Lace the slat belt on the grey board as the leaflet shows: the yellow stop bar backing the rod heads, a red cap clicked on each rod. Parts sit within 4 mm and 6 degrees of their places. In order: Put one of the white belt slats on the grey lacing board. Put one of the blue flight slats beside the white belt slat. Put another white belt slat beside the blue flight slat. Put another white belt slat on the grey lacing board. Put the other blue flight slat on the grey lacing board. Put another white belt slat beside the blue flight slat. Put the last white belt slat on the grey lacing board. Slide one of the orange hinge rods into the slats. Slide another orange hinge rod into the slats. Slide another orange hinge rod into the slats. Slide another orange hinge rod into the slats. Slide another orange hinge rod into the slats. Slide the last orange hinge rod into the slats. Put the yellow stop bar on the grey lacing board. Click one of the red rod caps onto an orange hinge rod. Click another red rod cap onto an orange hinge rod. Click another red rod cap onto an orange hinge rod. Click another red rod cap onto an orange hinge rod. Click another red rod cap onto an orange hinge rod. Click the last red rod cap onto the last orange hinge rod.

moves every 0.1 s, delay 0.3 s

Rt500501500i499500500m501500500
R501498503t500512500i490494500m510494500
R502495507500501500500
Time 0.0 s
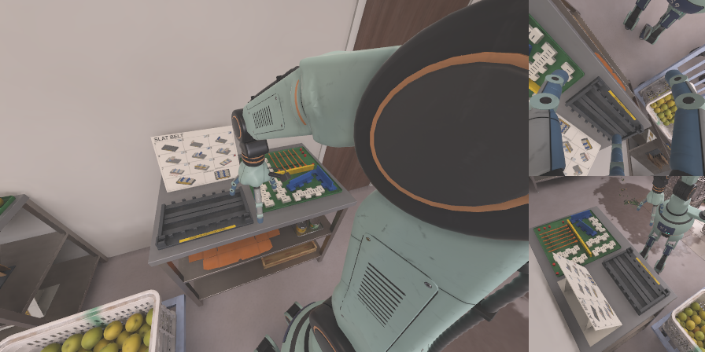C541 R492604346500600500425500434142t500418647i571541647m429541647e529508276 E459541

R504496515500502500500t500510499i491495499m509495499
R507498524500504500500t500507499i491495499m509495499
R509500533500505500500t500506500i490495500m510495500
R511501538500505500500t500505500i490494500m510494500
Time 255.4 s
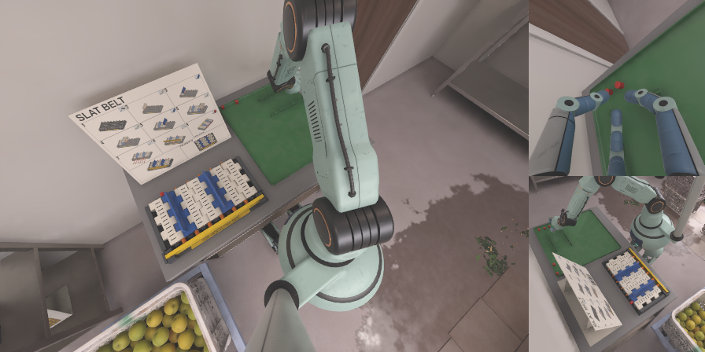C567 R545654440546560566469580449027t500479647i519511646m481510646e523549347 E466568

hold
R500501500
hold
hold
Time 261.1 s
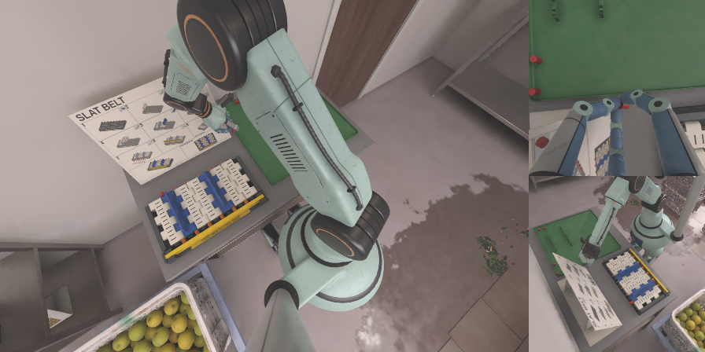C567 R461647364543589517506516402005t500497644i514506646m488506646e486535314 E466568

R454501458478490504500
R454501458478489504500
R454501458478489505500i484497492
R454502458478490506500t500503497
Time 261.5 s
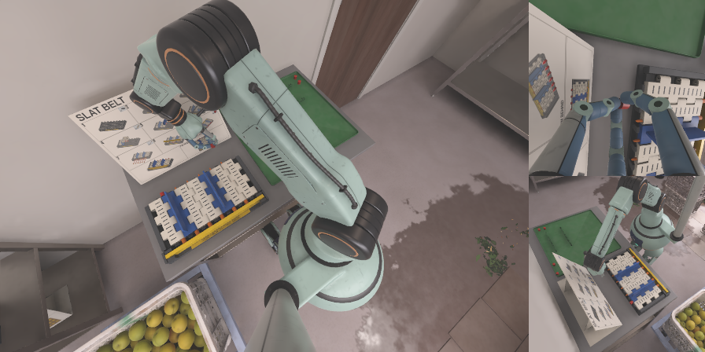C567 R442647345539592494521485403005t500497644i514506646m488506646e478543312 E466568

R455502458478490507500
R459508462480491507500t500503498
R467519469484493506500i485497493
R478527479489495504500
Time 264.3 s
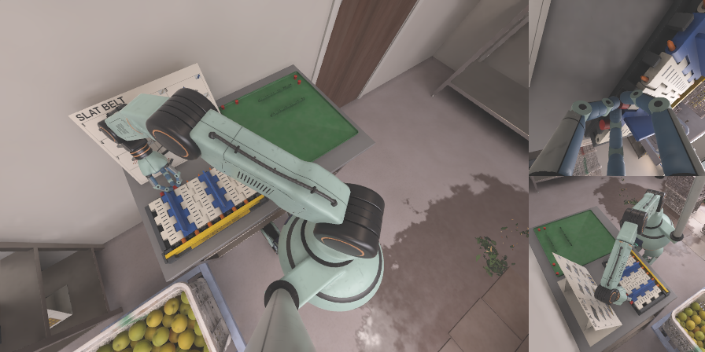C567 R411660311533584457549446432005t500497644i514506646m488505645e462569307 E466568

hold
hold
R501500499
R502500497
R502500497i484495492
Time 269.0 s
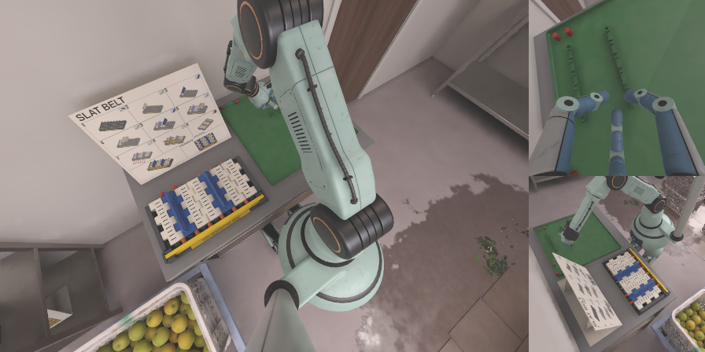C567 R511652410551577537479553418026t500479647i518510647m482511647e506540335 E466568

R536501549518506503500
R536501549518506503500
R535503547518505503500
R532506543516504503500
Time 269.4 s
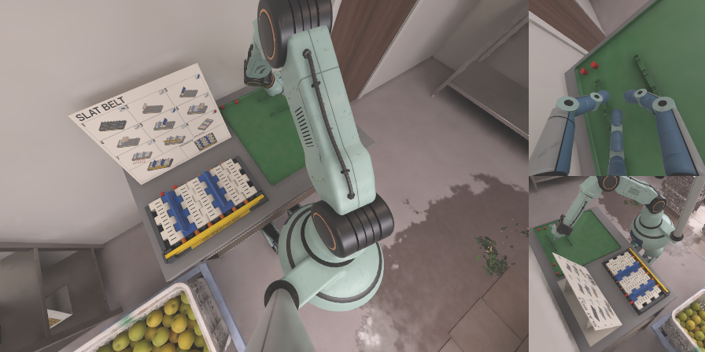C567 R527652432553568551469571437026t500479647i518510647m482511647e513547343 E466568

R522513529511502502500
R510518514506501501500
R503515505
R500507502
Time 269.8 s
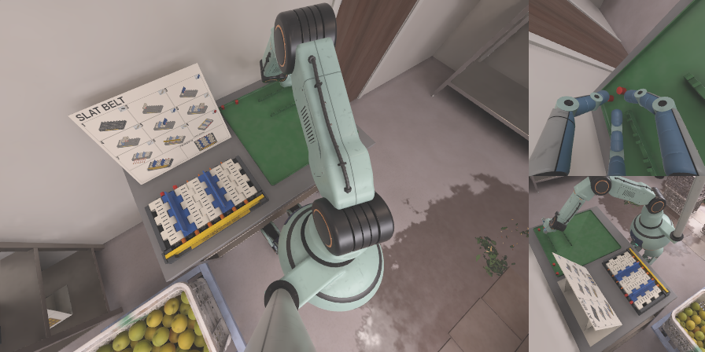C567 R540655449554559560462581454026t500479647i518510647m482511647e519557350 E466568

R500502501
hold
hold
hold
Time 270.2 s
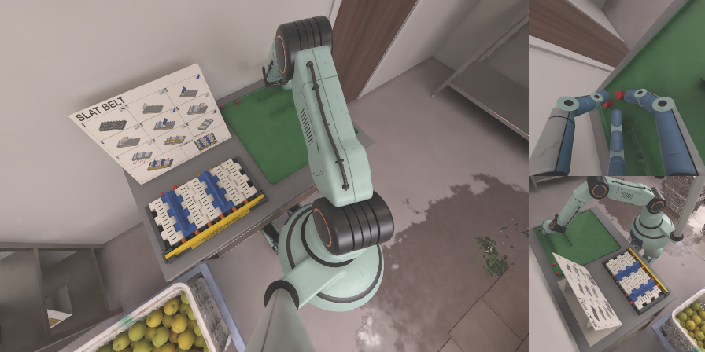C567 R541659450554558561462582457026t500479647i518510647m482511647e519561352 E466568

R504503504
R507506509
R508507510
R507506509
R505502506501500500500
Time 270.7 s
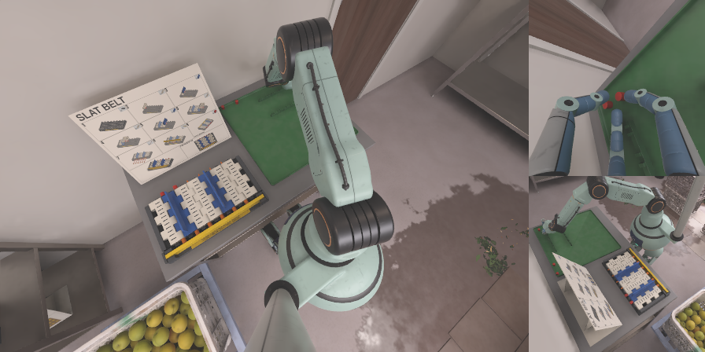C567 R543660452554558561462582457026t500479647i518510647m482511647e520563353 E466568

R503501502
hold
R500501500
hold
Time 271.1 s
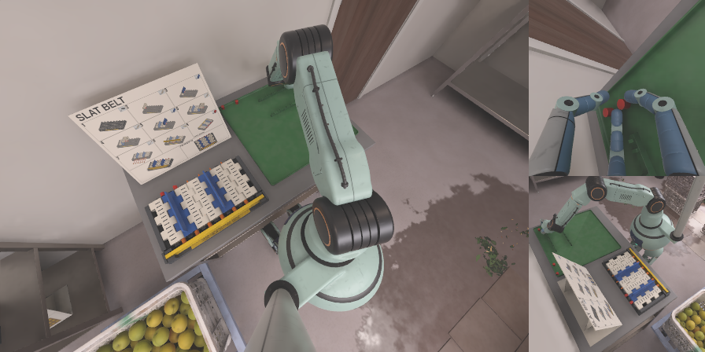C567 R545662455554557562462582457026t500479647i518510647m482511647e521566354 E466568

hold
Rt500505500i495498500m504498500
hold
Rt500505500i495497500m504498500
Rt500505500i495497500m505497500
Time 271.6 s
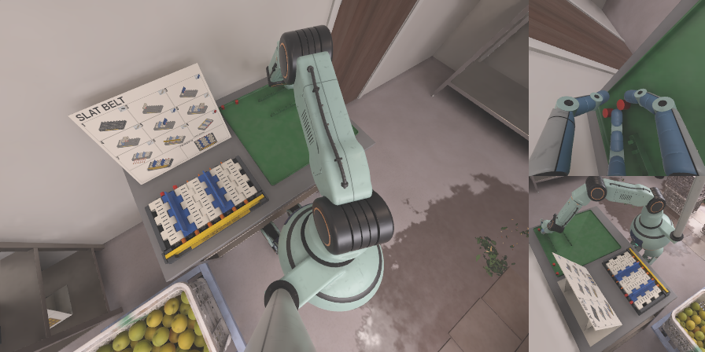C567 R545662455554557562462582457025t500480647i518510647m482510647e521566355 E466568

Rt500505500i499499500m501500500
Rt500505500i500500499
Rt500505500m500501499
Rt500505500
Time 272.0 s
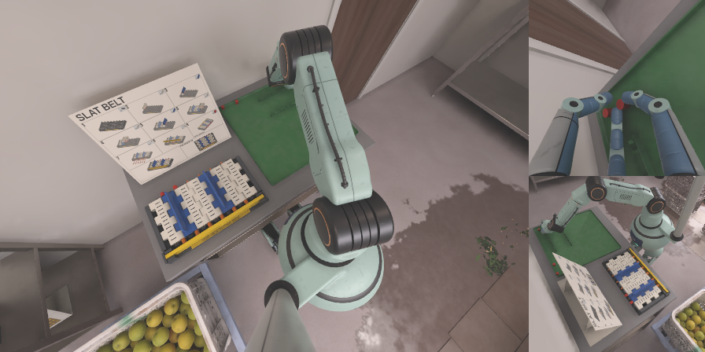C567 R545662455554557562462582457015t500486647i514508648m485508647e521566355 E466568

Rt500505500
Rm501499500
Rt500502498i495498498m506497498
Rt500505496i490495495m510494495
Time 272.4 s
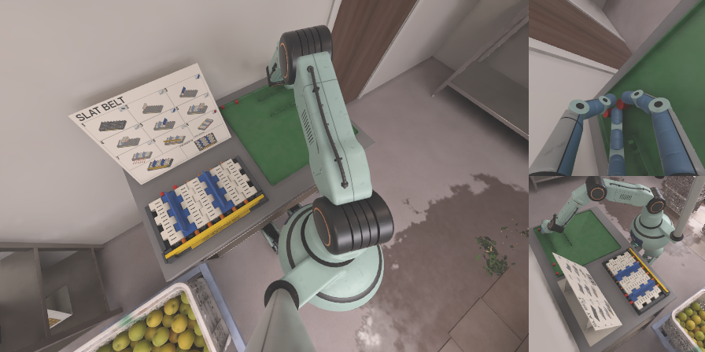C567 R545662455554557562462582457012t500493647i515508647m484509647e521566355 E466568

Rt500508494i486492492m514492492
Rt500507496
Rt500505497i487495493m513495493
hold
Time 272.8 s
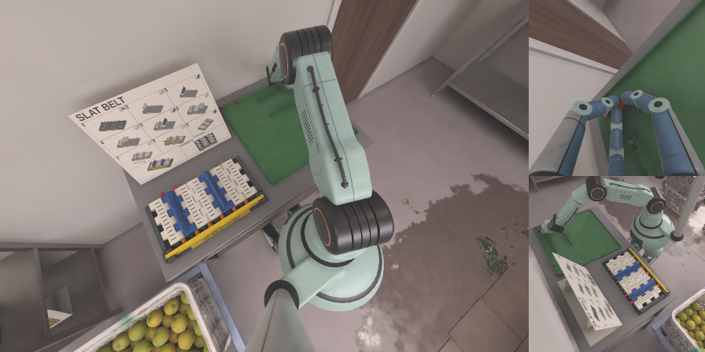C567 R545662455554557562462582457007t500496644i513506646m486506646e521566355 E466568

hold
R498488497499500500500
R494477490497499499500m513496494
R484480474491497498500
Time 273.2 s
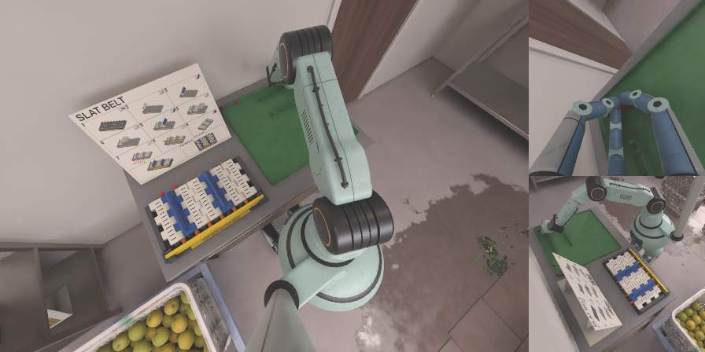C567 R545662455554557562462582457005t500497644i513505645m486505645e521566355 E466568

R474490457485496497500
R468496449482495497500
R466499446481494497500
R467500445481493497500
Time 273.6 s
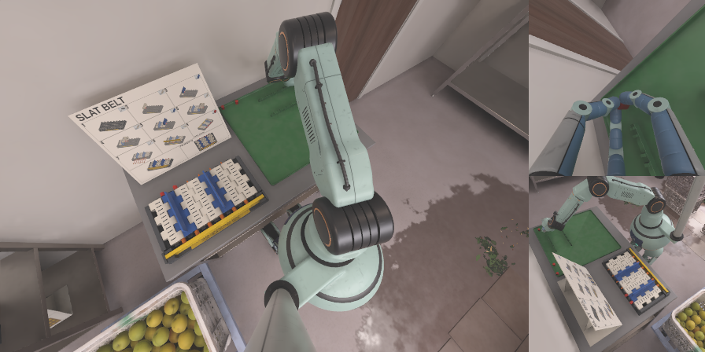C567 R540655447553562558465579449005t500497644i513505645m487506646e518554349 E466568

R467500444481493497500i486496493
R467500445481493498500
R466500446481493499500m514496493
R465500446481493499500
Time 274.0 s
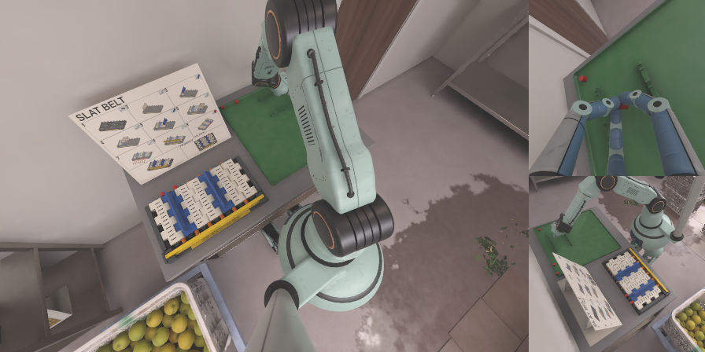C567 R526654423551573545475563427005t500497644i513505645m487506646e511543339 E466568

R464500448481493499500
R462500448481492500500
R460500451481492501500
R458501451481491501500
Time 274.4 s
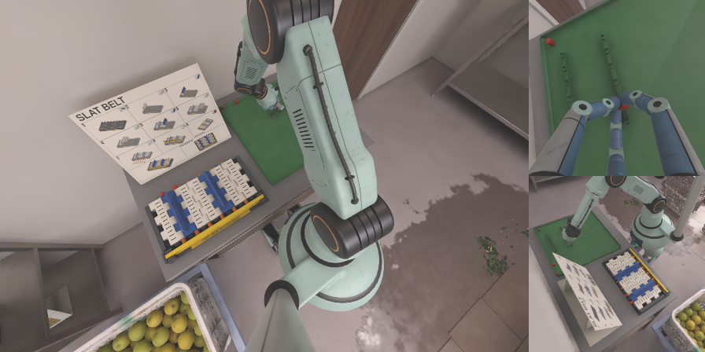C567 R511654399549582530486542410005t500497644i513506645m487506646e505536331 E466568

R455500452481491502500
R454500455481491502500i486496493
R452500457481491503500
R451501459481491503500m514497493
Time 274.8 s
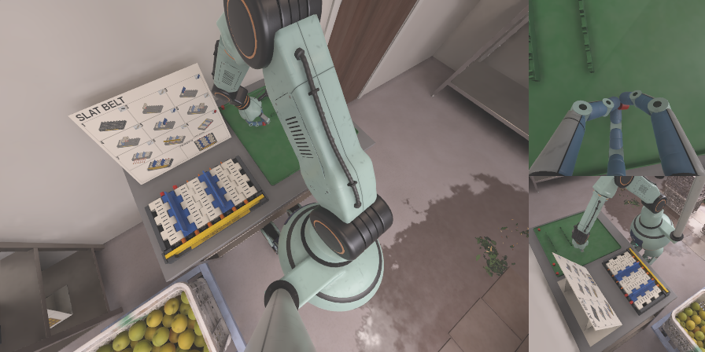C567 R494654377546588514498517401005t500497644i513506645m487506646e498533324 E466568

R450501461482491504500
R447501462482491505500
R447501463482491505500
R447501464483491505500t500504498i486497493
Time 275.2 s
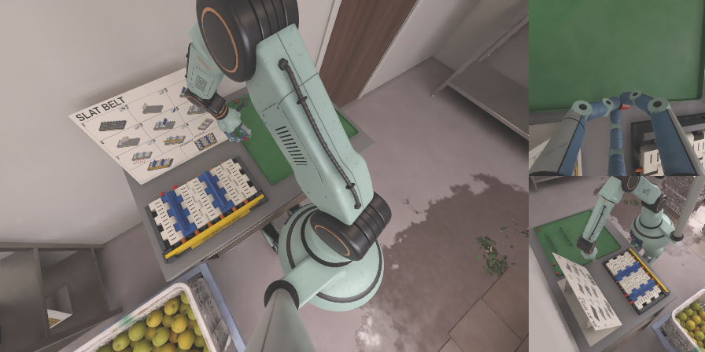C567 R473654359542591496512491401005t500497644i513506645m487506646e490537320 E466568

R446501464483491506500
R446501464483491507500
R446501464483491508500
R447501464483491508500
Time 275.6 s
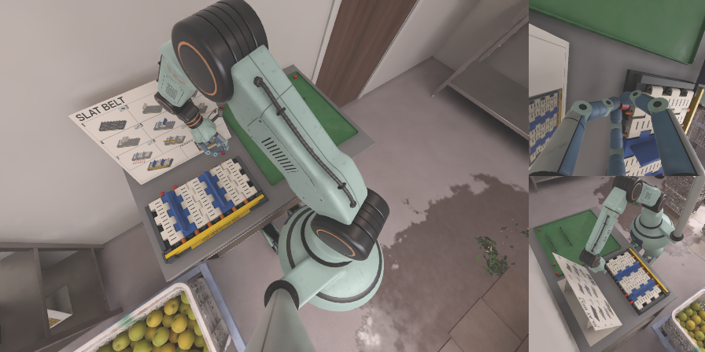C567 R447654341537590477528466410005t500497644i513506645m487506646e480544317 E466568

R451503466485492508500
R466510477489495506500i485497493
R481516487494497503500
R492513495497499502500
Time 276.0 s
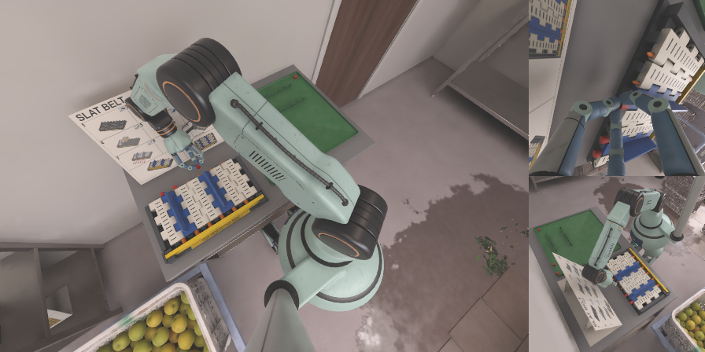C567 R427654327533587463542452423005t500497644i513506645m487506646e470556313 E466568

R497507498m515496493
hold
Ri485496493
R499500500
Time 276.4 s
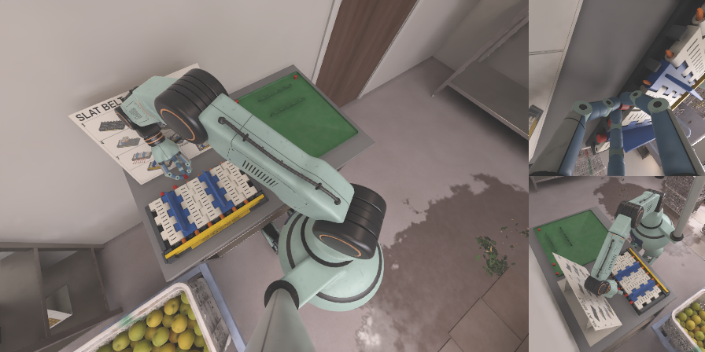C567 R420659322530585457547447429005t500497644i513506645m487506646e467563313 E466568

hold
R500500499
R502500496499500499500t500503498
R504500493
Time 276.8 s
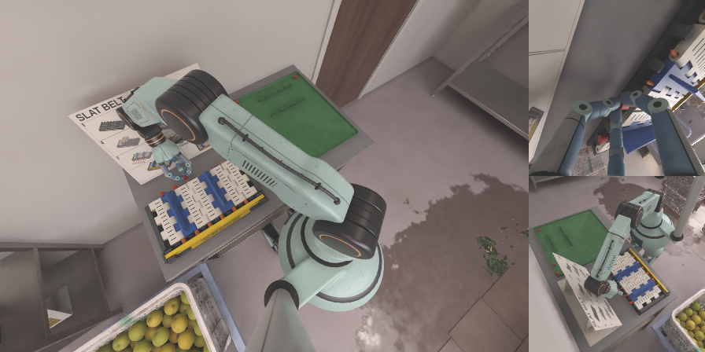C567 R419660322530585457547447429005t500497644i513506646m487506646e467563313 E466568

R505501491
R505500492
R505500492
R505500493
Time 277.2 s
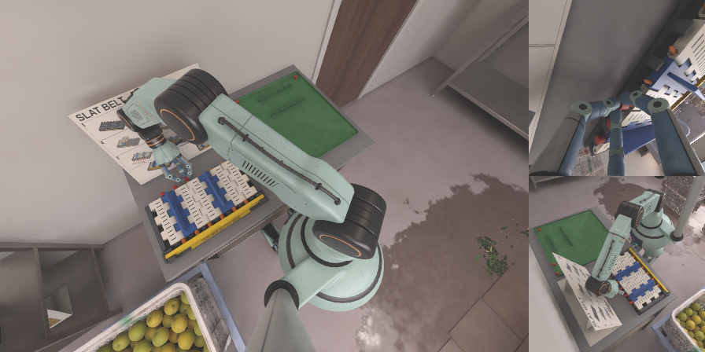C567 R421660319531584456547446430005t500497644i513506646m487506646e467562312 E466568

R503500496m515498493
Rt500504498
hold
hold
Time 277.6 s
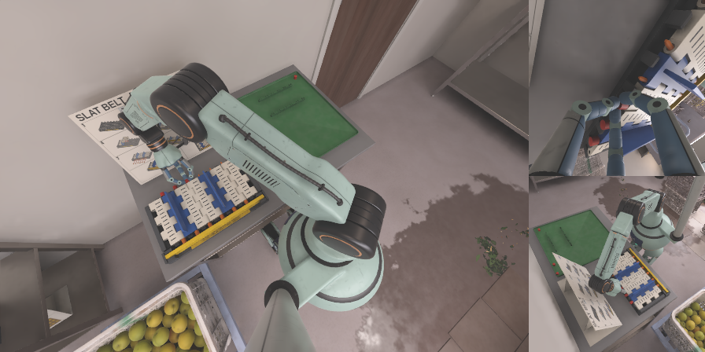C567 R423660317530585456547447430005t500496644i513505645m487504645e468559311 E466568

R500501500
R498501503
R497501505
R497500506i485497492
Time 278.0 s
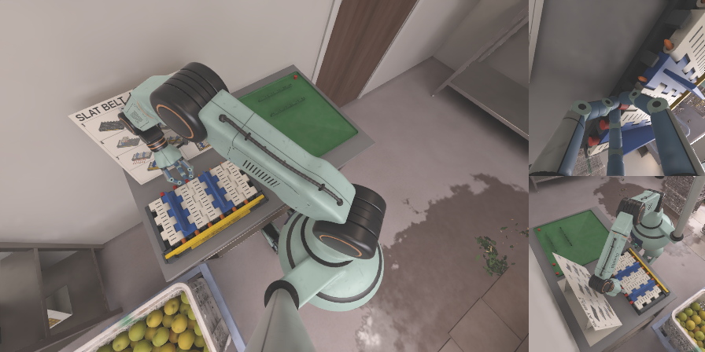C567 R422660317531585456547447430005t500496644i513505646m487504645e468559312 E466568

R498500504
hold
hold
Rt500503499
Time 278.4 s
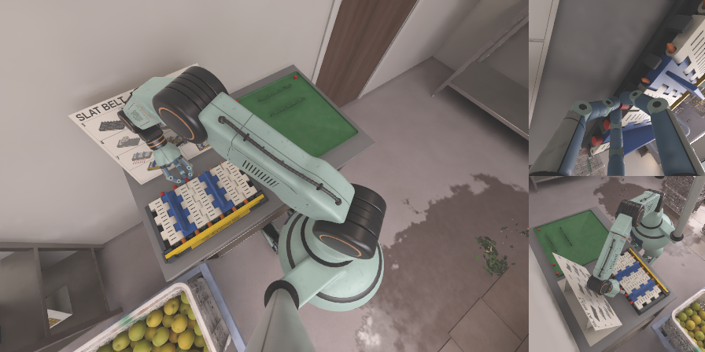C567 R421660319531584456547446430005t500497644i513506646m487506646e467561312 E466568

hold
R501500498i484496492
R503500494
R505500492
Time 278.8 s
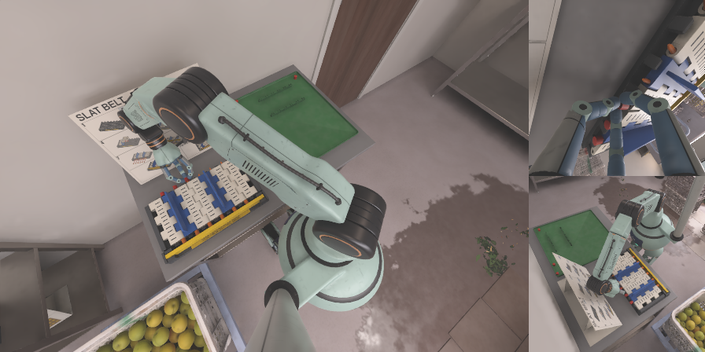C567 R421660319531584456547446430005t500497644i513506646m487506646e467561312 E466568

R505500493
R503500495
Rm515500494
Ri485498493
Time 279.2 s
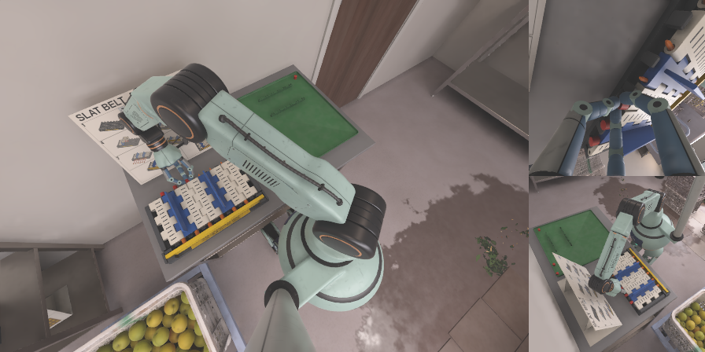C567 R423660317530585456547447430005t500496645i513505645m487504645e468559311 E466568

hold
R502501497
R501501499
R499501502
R497501505
R496501506
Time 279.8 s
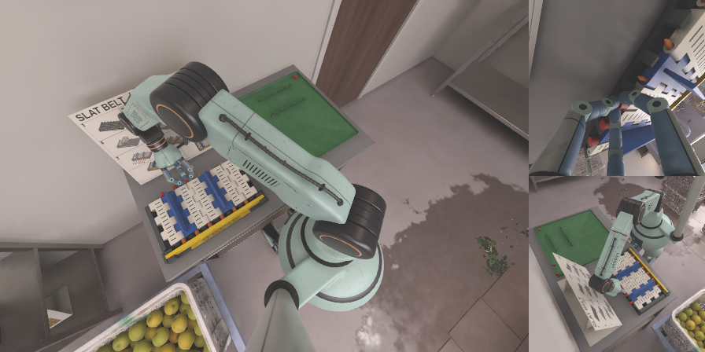C567 R423660317530585456547447430005t500496645i513505645m487504645e468559311 E466568

Rm515499493
R499500502i484495491
Rt500501499
Rm516497492
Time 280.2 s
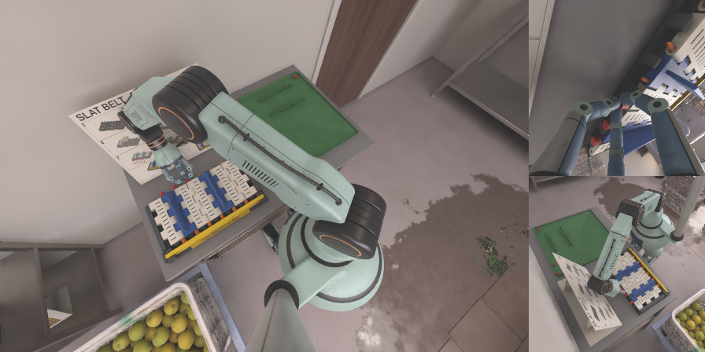C567 R421660318531584456547446430005t500498644i513507646m487507646e467561312 E466568

hold
R501500499
R502500497t500499500
hold
R501500499
hold
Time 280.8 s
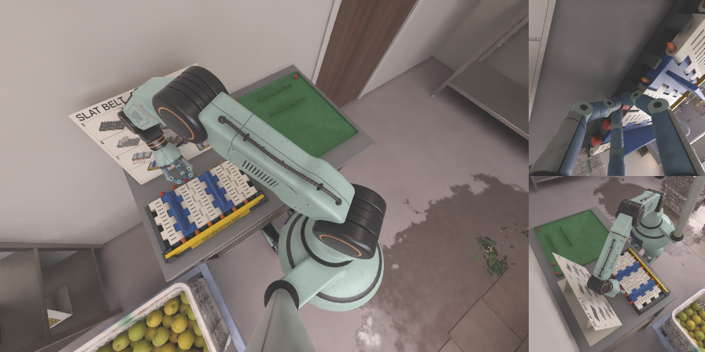C567 R422660318531584456547446430005t500498643i513507646m487507646e467560312 E466568

hold
Ri488496494m511497495
R500500501i496499498m504499498
Rt500499500i501501500m499501500
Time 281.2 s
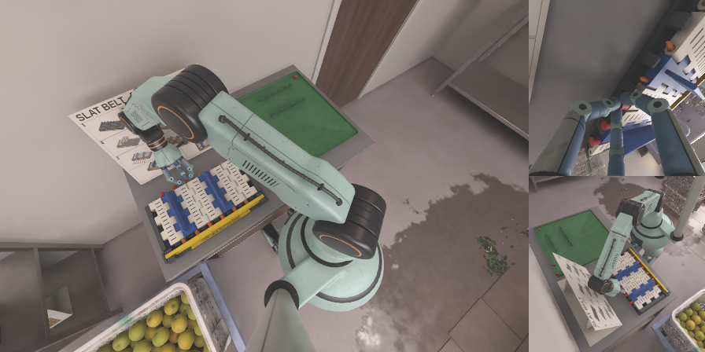C567 R422660318531584456547446430005t500497643i513507646m487507646e467560312 E466568

R499499501t500497500i503502500m498502500
R500494501t500494500i504503500m496503500
R500489501t500485502i507505500m493505500
R501486501t500486503i505503501m495504501
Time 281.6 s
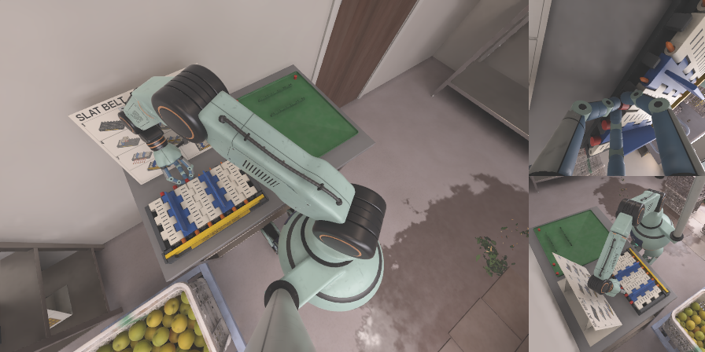C567 R422659318531584456547446430010t500495643i515508646m484508646e467560312 E466568

R502486501t500489503i501501501m499501501
R502491501m502500500
hold
Rt500499500
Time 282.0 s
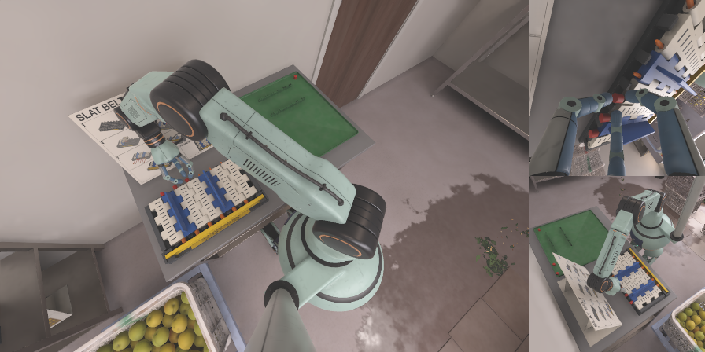C567 R422654318531585456547447430028t500481646i520511647m479511647e469557312 E466568

hold
R501500501
R508497507502501499500
R518495514505502498500
R530496524510505496500
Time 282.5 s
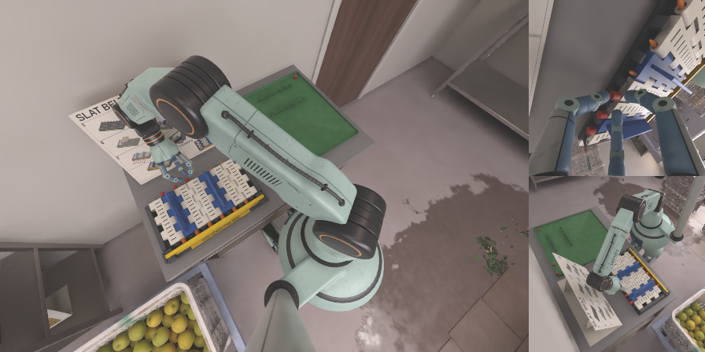C567 R423653319531584456547446430027t500479647i519511647m481511646e469556312 E466568

R541498532514507494500
R547499536515507494500
R549499538516507495500
R549499538517508495500
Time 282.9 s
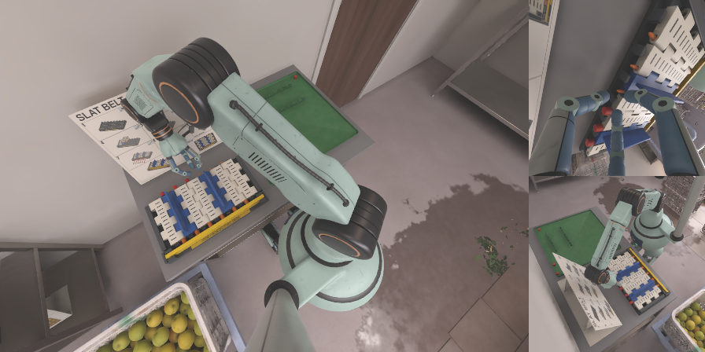C567 R435652329533588466539454420027t500479647i519511647m481511646e476548314 E466568

R548499538517508495500
R549500539517508496500
R548500539517508496500
R547500540517508496500
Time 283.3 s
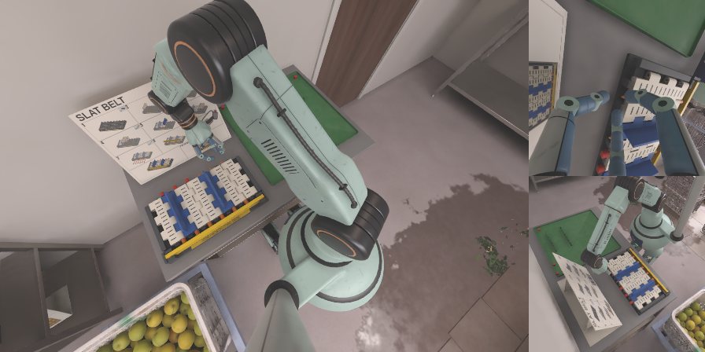C567 R457652346536592483526473407027t500479647i519511647m482511646e486538317 E466568

R547500541517508497500
R545499543518508498500
R543500545518508498500
R541500547518508499500
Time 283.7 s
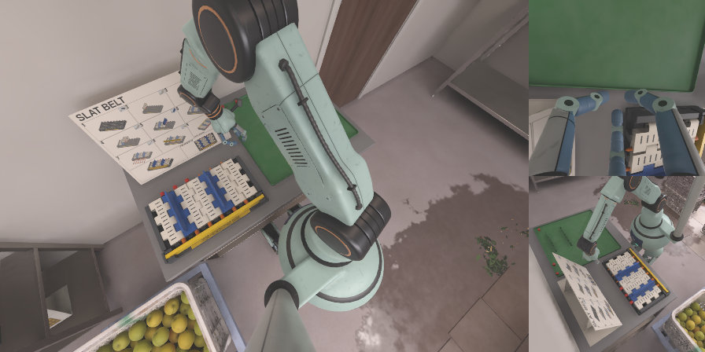C567 R480652366539592503511498401027t500479647i519511647m482511646e495532320 E466568

R539500548518508499500
R537500550518507499500
R535501551518507500500
R534501553519508501500
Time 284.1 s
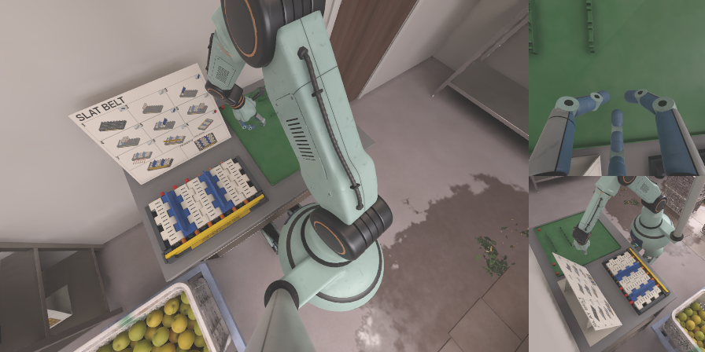C567 R496652384542589519500521402027t500479647i519511647m482511646e503532325 E466568

R531501553519507501500
R530500555518507502500
R528500555518506502500
R528501556519506502500
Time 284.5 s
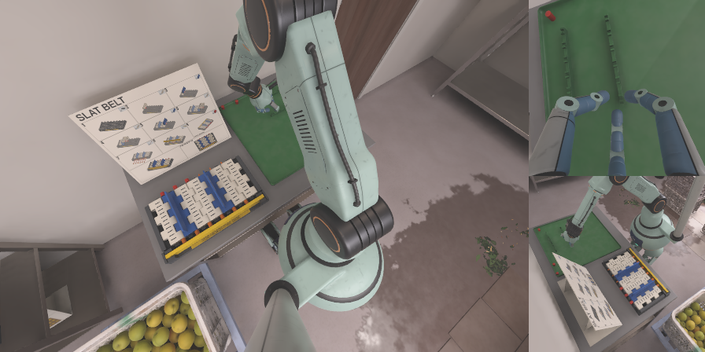C567 R512652410544581539488548413027t500479647i518511647m482511646e508536332 E466568

R528501556519506503500
R528501557519506504500
R528501557519505504500
R528502555518504504500
